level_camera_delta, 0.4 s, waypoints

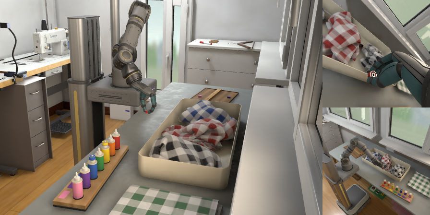R -42 422 1209, 5 100 -3, 80 -6 -60, 13, tips 13 24 105, 20 49 105, 6 51 105. Base. Camera 580, 1 32 95, 100 -2 0

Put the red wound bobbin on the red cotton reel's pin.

R406514450500536500487t501510498i499496499m500497499 B500500500
